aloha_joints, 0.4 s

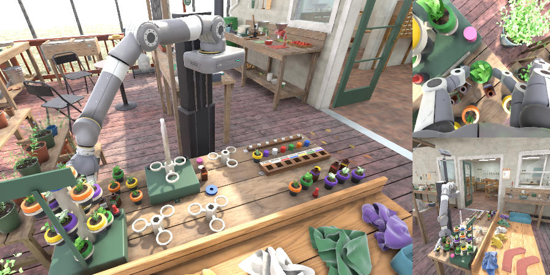R joints 80 82 -3 58 32 19 36, 215 -788 885, 20 -43 -88, -90 -44 0, 45, tips 0 -36 176, 30 111 168, 0 33 178, -30 111 168. Torso joints 995. Base. Camera 965 -741 1520, -66 51 -55, 62 78 -2
[1.403, 1.423, -0.044, 1.004, 0.558, 0.336, 0.624, 0.30, 0.000, -0.036, 0.176, 0.030, 0.111, 0.168, 0.000, 0.033, 0.178, -0.030, 0.111, 0.168, 0.995, 0.000, 0.000, 0.000]

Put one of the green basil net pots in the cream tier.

[1.463, 1.162, 0.076, 1.470, 0.692, 0.045, 0.673, 0.20, 0.000, -0.026, 0.174, 0.030, 0.106, 0.172, 0.000, 0.019, 0.174, -0.030, 0.100, 0.175, 0.995, 0.000, 0.000, 0.000]
